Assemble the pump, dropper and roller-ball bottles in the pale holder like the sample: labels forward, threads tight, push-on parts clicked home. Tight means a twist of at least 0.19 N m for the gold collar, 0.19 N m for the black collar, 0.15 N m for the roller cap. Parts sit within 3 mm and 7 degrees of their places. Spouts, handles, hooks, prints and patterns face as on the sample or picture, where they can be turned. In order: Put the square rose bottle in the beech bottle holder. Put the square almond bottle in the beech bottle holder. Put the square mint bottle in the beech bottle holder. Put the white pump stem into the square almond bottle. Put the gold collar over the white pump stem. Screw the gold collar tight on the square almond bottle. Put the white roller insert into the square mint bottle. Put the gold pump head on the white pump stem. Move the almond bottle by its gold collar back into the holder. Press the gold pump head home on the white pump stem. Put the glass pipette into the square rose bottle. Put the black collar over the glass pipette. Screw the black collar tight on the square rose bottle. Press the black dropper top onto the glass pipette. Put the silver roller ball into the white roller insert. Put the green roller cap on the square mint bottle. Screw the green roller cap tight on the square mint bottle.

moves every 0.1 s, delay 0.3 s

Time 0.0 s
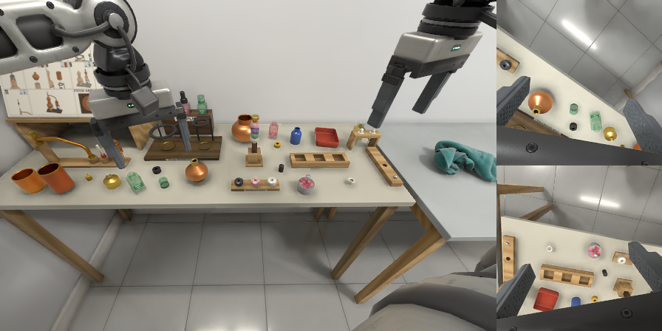C542 R570550334500600500409500458110e617515284 L457567327500600500409500457110e412517271 E475542

hold
E510505
E536517
E567533
E592545
E599548
E584541
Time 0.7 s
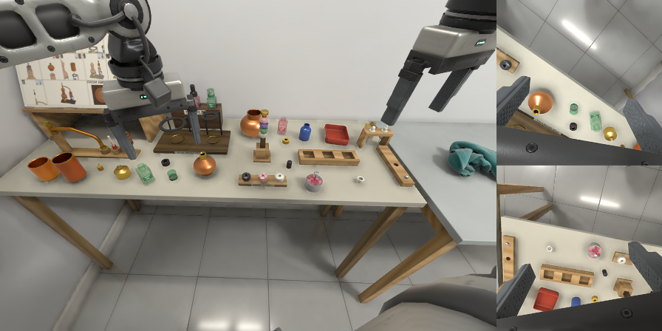C546 R582549325500600500405500470110e623514270 L470566332500600500405500469110e418516282 E482546

E553526
hold
hold
hold
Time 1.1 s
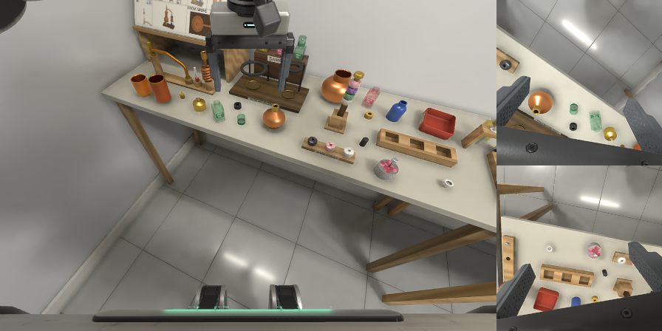C556 R611545291500600500400500506110e629511224 L509562339500600500400500506110e443513311 E503556

hold
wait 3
B501500495
B502500488
B504500479
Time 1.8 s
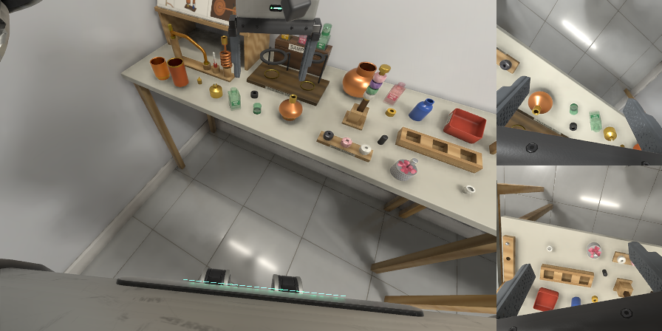C557 R613545288500600500400500510110e629510221 L512562339500600500400500509110e445512313 E505557

B506500471
L501500500 B507500464
R501500499 B508500457
B510499450
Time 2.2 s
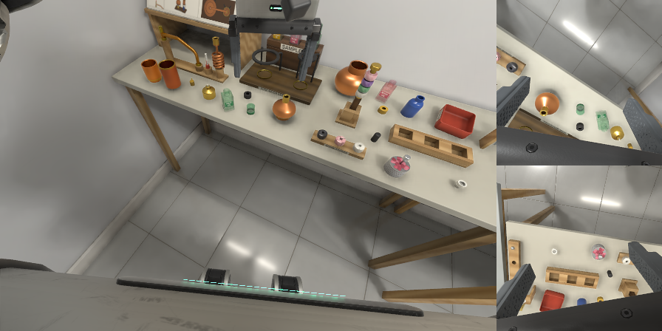C557 R613545288500600500400500510110e629510222 L512562339500600500400500509110e444512312 E505557

B511499443
B512499437
L501500500 B513499433
B514499429
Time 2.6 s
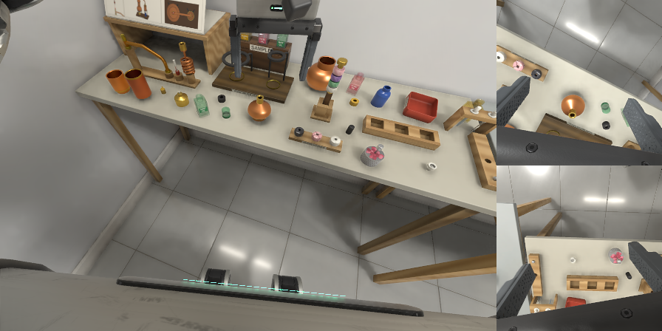C557 R613545288500600500400500510110e628511223 L512562339500600500400500509110e443512311 E505557

B515499424
B515499421
R500500499 B515499419
B516499418
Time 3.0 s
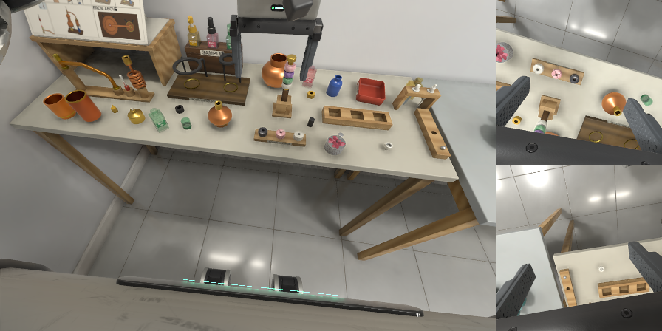C557 R613545288500600500400500510110e629511220 L513562339500600500400500509110e446513313 E505557

B516499418
B516499418
B515499419
B515499421
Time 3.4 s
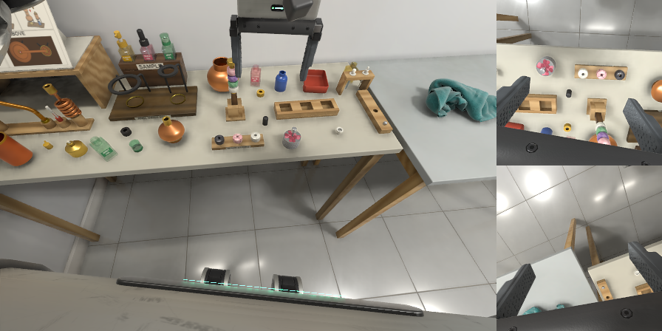C557 R613545288500600500400500510110e629511223 L513562339500600500400500509110e443512310 E505557

B515499424
B514499428
B513499432
B512499437
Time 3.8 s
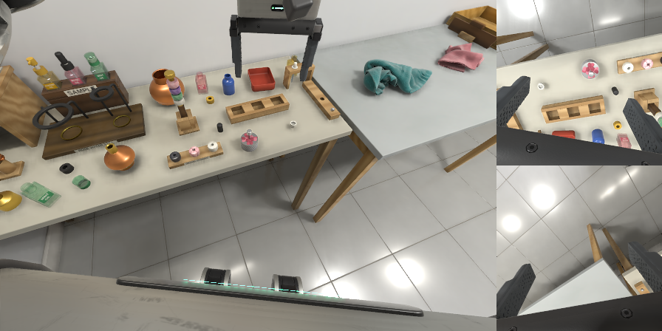C557 R613545288500600500400500510110e629511223 L513562339500600500400500509110e443513311 E505557

R500500500 B511499442
B510500449
B509500455
L499500500 B507500462
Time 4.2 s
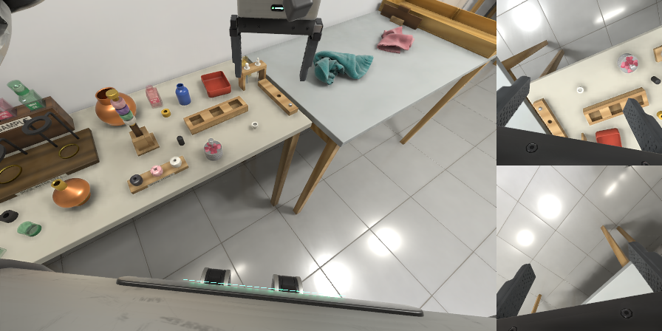C557 R613545288500600500400500510110e629511220 L513562339500600500400500509110e446512313 E505557

R500500501 L499500500 B506500470
B504500478
L499500500 B503500486
R499500500 L499500500
